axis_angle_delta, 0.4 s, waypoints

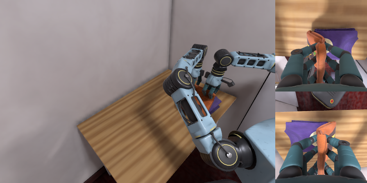R 431 67 180, -1 9 -100, -55 83 8, 4, tips 18 -11 129, 19 9 131, -19 8 131, -19 -11 130. L 519 124 180, -8 4 -100, 55 -83 -8, 5, tips 19 11 129, 19 -10 129, -19 -9 130, -19 11 131. Base. Camera -140 492 737, 78 -4 -63, -12 -99 -9

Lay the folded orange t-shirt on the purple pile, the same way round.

right position: 3.3 -5.1 -4.6; rotation: 0.85 0.51 -0.12 2.6; gripper: 0.0; thumb: 0.0 2.8 -1.8; index: 0.0 -4.1 -3.5; middle: 0.0 -4.2 -3.7; ring: 0.0 4.1 -3.4
left position: 3.3 -5.0 -4.6; rotation: 0.83 0.56 -0.05 2.7; gripper: 0.0; thumb: -0.1 -2.6 -1.7; index: 0.0 4.0 -3.1; middle: 0.0 4.1 -3.5; ring: 0.0 -4.4 -3.6
base: 0.0 0.0 0.0
